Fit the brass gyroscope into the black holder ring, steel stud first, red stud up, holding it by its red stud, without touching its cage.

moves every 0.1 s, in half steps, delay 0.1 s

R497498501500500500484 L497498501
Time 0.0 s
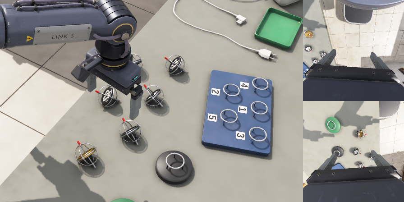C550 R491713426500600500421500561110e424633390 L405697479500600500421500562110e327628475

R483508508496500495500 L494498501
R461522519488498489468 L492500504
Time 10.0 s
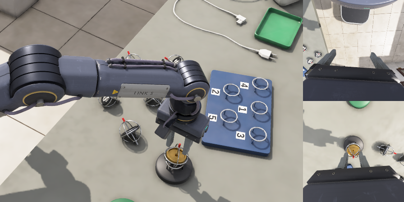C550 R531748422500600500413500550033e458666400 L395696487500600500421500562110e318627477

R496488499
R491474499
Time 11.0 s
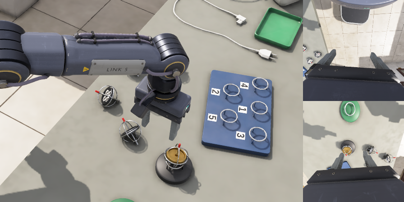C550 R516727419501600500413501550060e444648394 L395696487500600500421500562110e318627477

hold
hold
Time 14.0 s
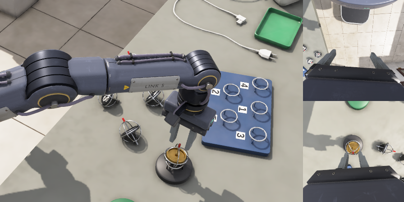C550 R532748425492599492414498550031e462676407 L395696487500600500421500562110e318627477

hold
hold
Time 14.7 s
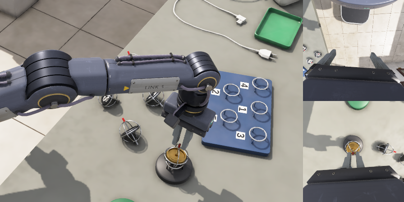C550 R532748424492599492414497550005e462676407 L395696487500600500421500562110e318627477

hold
R497496501
R497494501503500499500
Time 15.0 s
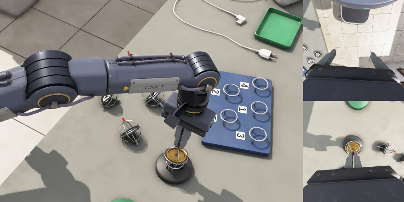C550 R532748424492599492414497550004e462676407 L395696487500600500421500562110e318627477

R496490499508500496500
R494488494514500490500
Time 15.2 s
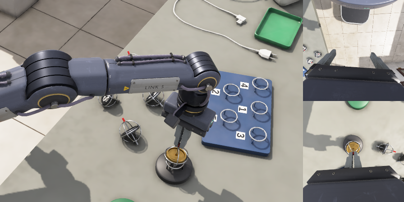C550 R532748425493600494413497550004e462675406 L395696487500600500421500562110e317627477

R493488493520500485500
R493490493524500482500e476446443
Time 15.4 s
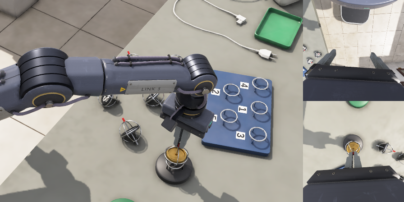C550 R532747424498600500413498550004e460669402 L395696487500600500421500562110e317627477

R492492494521500483500
R493492496514500490500
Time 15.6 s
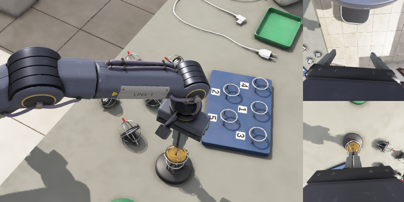C550 R531747423504600508413500550004e457664396 L395696487500600500421500562110e318626477

hold
hold
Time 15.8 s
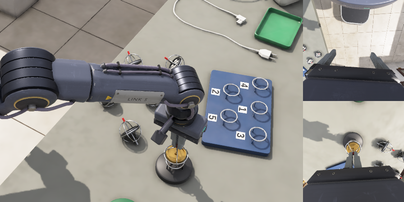C550 R531746423506599511413500550004e456663394 L395696487500600500421500562110e318627477

hold
R498502499
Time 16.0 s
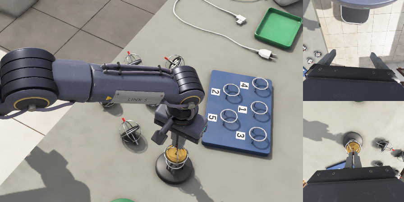C550 R531746423506599511413499550004e456663394 L395696487500600500421500561110e318627477

R498506499
R498506499
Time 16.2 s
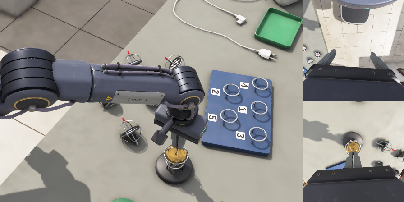C550 R531747423506599511413499550004e457663395 L395696487500600500421500562110e318627477

R498502499
hold
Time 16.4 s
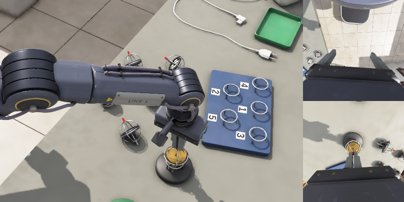C550 R531748423506599511413499550004e457663395 L395696487500600500421500562110e318627477

hold
hold
R497498501500500500529
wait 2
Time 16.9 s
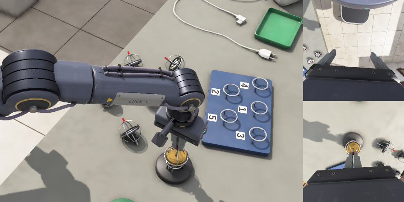C550 R531748423506599511413499550004e457664395 L395696487500600500421500562110e318627477

hold
hold
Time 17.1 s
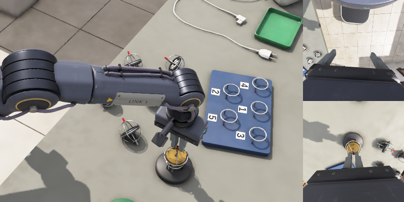C550 R531748423506599511413499550024e457664395 L395696487500600500421500562110e318627477

hold
hold
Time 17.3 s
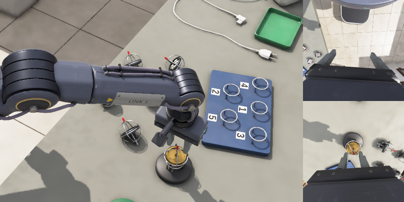C550 R531748423506599511413499550033e457664395 L395696487500600500421500562110e318627477

hold
R496488499
R491474499
R482456498500500500509
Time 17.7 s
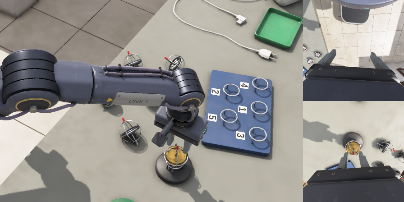C550 R531747423506599511413499550033e456662394 L395696487500600500421500562110e318627477

R470442494
R458434491500500500518
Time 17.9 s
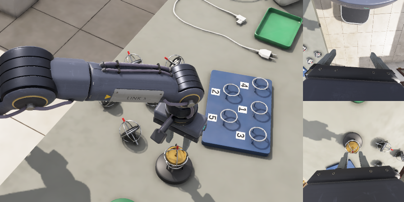C550 R529742423505599511413499550033e453658393 L395696487500600500421500562110e318627477

R449434490
R446440490500500500527
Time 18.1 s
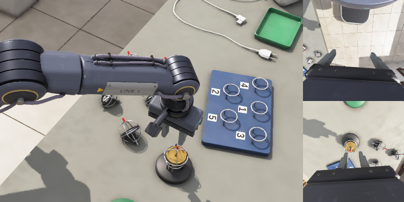C550 R525736422506599511413500550039e449652392 L395696487500600500421500562110e318627477

R451448491
R466466494
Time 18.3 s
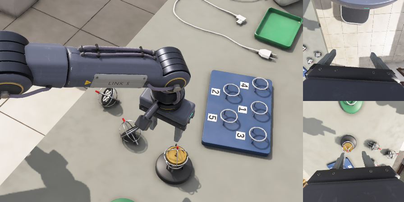C550 R520730421506599511413500550060e444647390 L395696487500600500421500562110e318627477

R482482498
R493496500
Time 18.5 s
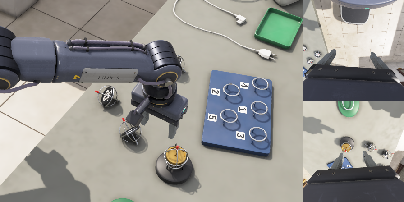C550 R517727420506599511413500550060e442646389 L395696487500600500421500562110e318627477

hold
hold
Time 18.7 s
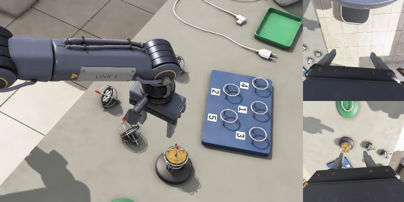C550 R517727420506599511413499550060e442646389 L395696487500600500421500562110e318627477

hold
hold
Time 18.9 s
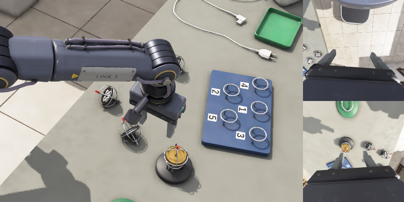C550 R517727420506599511413499550060e442646389 L395696487500600500421500562110e318627477

hold
hold
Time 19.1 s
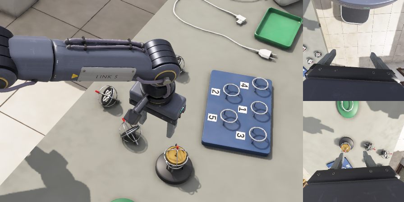C550 R517727420506599511413499550060e442646389 L395696487500600500421500562110e318627477

hold
hold
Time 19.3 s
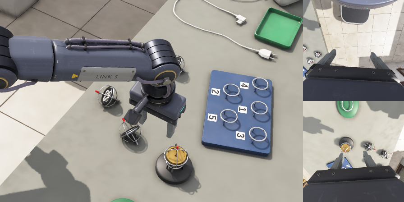C550 R517727420506599511413499550060e442646389 L395696487500600500421500562110e318627477

done
